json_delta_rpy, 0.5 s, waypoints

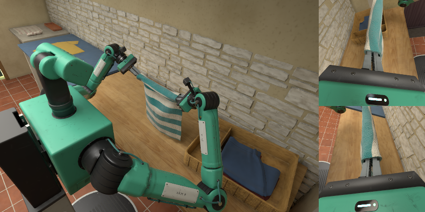R 518 -142 389, 24 83 -51, 91 0 42, 6. L 515 146 390, 24 -83 -51, -90 0 -43, 4. Base. Camera -73 -588 915, 57 55 -62, 72 -70 4

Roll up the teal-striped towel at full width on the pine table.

{"right": {"position": {"x": -1.0, "y": -2.6, "z": 0.9}, "grip": 0.06}, "left": {"position": {"x": -1.1, "y": -2.2, "z": 1.5}, "rotation": {"roll": 0.1, "pitch": -0.2, "yaw": 0.0}, "grip": 0.00}, "base": {"forward": 0.0, "left": 33.3, "turn_left": 0.0}}
